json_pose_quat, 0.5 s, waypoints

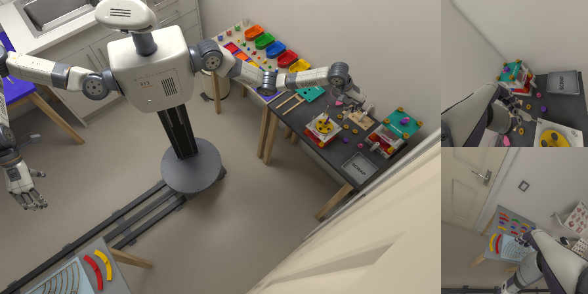R 390 -488 405, 0 0 -100, 100 0 0, 96, tips 15 -12 123, 21 106 124, 4 106 125, -13 107 122, -28 104 102. L 356 781 238, 1 3 -100, -48 -88 -3, 9, tips 16 -33 125, 24 -59 125, 6 -56 125, -10 -43 56, -22 -41 51. Base. Camera 891 60 1276, -46 9 -88, 30 95 -6
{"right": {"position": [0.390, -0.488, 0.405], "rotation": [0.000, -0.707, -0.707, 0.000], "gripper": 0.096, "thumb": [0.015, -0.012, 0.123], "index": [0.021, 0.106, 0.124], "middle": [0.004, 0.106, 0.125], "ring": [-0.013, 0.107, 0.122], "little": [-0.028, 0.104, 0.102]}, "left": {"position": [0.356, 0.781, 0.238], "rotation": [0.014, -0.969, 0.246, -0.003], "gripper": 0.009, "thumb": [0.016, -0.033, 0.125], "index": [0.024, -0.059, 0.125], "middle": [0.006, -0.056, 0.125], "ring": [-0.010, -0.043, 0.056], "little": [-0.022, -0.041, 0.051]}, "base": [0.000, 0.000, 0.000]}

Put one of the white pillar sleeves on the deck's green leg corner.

{"left": {"position": [0.356, 0.783, 0.229], "rotation": [0.016, -0.969, 0.246, -0.012], "gripper": 0.000, "thumb": [0.016, -0.043, 0.122], "index": [0.023, -0.054, 0.124], "middle": [0.006, -0.052, 0.123], "little": [-0.021, -0.041, 0.052]}}
